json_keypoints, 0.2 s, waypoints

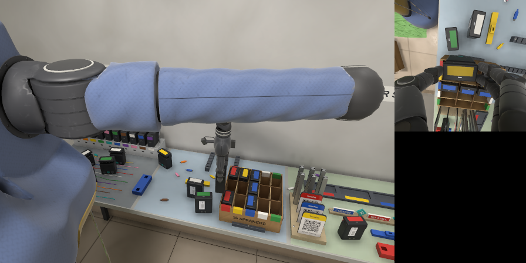R 473 -557 222, 0 1 -100, 99 -13 0, 73, tips 0 -48 176, 15 47 178, -15 47 178. Base. Camera -378 -494 923, 86 4 -51, 4 -100 -1
{"arm": {"points": [472.9, -558.0, 341.9, 427.3, -550.9, 221.7, 519.5, -563.1, 222.0], "thumb": [0.0, -48.2, 176.4], "index": [15.2, 47.3, 177.8], "middle": [-15.2, 47.2, 177.7]}, "base": [0.0, 0.0, 0.000]}

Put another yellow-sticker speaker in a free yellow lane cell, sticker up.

{"arm": {"points": [445.6, -609.9, 342.5, 406.9, -603.8, 222.4, 485.1, -614.8, 222.6], "thumb": [0.0, -35.7, 175.0], "index": [15.2, 37.4, 176.8], "middle": [-15.2, 37.2, 176.7]}, "base": [0.0, 0.0, 0.001]}
